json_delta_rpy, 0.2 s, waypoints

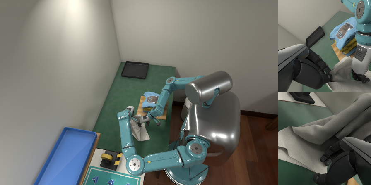R 447 25 19, 3 2 -100, 91 41 4, 32, tips 15 24 124, 21 70 125, 4 71 125. L 520 65 198, 2 -5 -100, -29 95 -5, 0, tips 17 -42 122, 21 -57 125, 4 -53 123. Base. Camera 203 551 1195, 27 -56 -78, -92 -38 -5

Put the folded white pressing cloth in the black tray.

{"right": {"position": {"x": 0.0, "y": 0.0, "z": -3.0}, "thumb": {"thumb_x": 0.1, "thumb_y": -0.1, "thumb_z": 0.0}, "index": {"index_x": 0.0, "index_y": 0.1, "index_z": 0.0}, "middle": {"middle_x": 0.0, "middle_y": -0.1, "middle_z": 0.0}}, "left": {"position": {"x": 0.0, "y": 0.0, "z": 0.1}, "thumb": {"thumb_x": 0.1, "thumb_y": -10.1, "thumb_z": -4.3}, "index": {"index_x": -0.5, "index_y": 10.2, "index_z": -4.0}, "middle": {"middle_x": 0.2, "middle_y": 1.1, "middle_z": -0.2}}}
